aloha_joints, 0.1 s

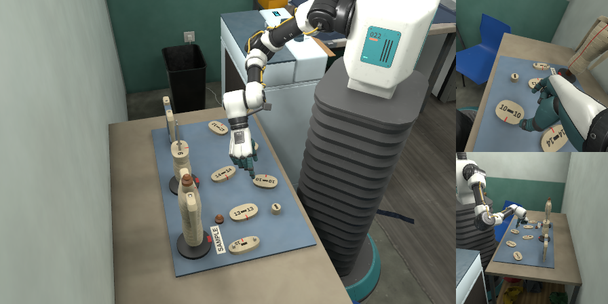R joints -27 48 127 58 -51 5, 311 -255 97, -12 32 -94, 93 37 0, 45, tips 15 6 125, 15 88 126, 6 43 74, -10 40 66, -22 39 60. Torso joints 457. Base. Camera 1115 114 979, -63 -37 -68, -50 86 0
[-0.468, 0.836, 2.209, 1.007, -0.892, 0.095, 0.47, 0.015, 0.006, 0.125, 0.015, 0.088, 0.126, 0.006, 0.043, 0.074, -0.010, 0.040, 0.066, -0.022, 0.039, 0.060, 0.457, 0.000, 0.000, 0.000]

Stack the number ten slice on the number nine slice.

[-0.514, 0.671, 2.209, 0.879, -0.916, 0.057, 0.47, 0.015, 0.005, 0.125, 0.015, 0.088, 0.125, 0.006, 0.044, 0.074, -0.010, 0.040, 0.066, -0.021, 0.039, 0.060, 0.457, 0.000, 0.000, 0.000]
